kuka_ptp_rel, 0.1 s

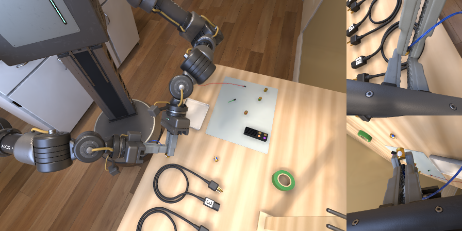R joints 59 -5 -71 70 -40 -11 9, 530 253 106, 12 85 -52, -74 -27 -61, 5. L joints 19 48 -19 119 -55 -32 -156, 539 274 86, 65 -41 -63, -75 -28 -60, 11. Torso joints 733. Camera 734 273 636, -50 8 -86, 28 96 -8

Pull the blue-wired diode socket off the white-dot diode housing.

R: PTP_REL {A1 0.02, A2 0.13, A3 0.10, A4 0.60, A5 -0.17, A6 -0.36, A7 0.33}
R: GRIP(0.5)
L: GRIP(0.0)
